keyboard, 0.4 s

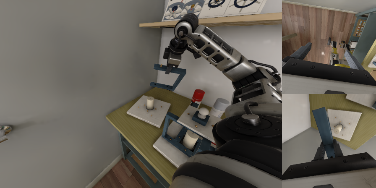R 144 164 492, -3 86 51, -22 49 -84, 26. L -372 228 -57, 0 100 0, 76 0 65, 110. Base. Head -40 33. Camera 1360, 0 55 84, 100 0 0

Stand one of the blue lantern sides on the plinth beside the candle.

R> d6 f45 w61 k10 e7 j1 x26
